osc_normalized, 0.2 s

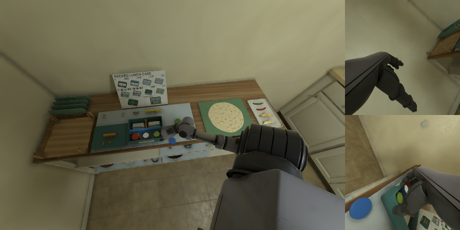R 385 -323 124, 39 -15 -91, 53 84 9, 39, tips 15 10 125, 24 83 126, 5 44 74, -11 40 66, -27 38 60. L 386 238 296, 52 29 -80, -83 -7 -56, 96, tips 15 12 123, 26 -105 124, 5 -106 125, -16 -106 122, -40 -102 103. Base. Camera 191 -60 953, 23 -45 -86, -89 -46 0

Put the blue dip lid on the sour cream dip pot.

[-0.181, -0.075, -0.140, -0.022, -0.040, 0.005, 0.19, 0.000, 0.000, 0.000, 0.000, 0.000, 0.000, 0.000, 0.000, 0.000, 0.000, 0.000, 0.000, 0.000, 0.000, 0.000, 0.000, 0.000, 0.000, 0.000, 0.000, 0.000, -1.00, 0.000, 0.000, 0.000, 0.000, 0.000, 0.000, 0.000, 0.000, 0.000, 0.000, 0.000, 0.000, 0.000, 0.000, 0.000, 0.000, 0.000, 0.000]
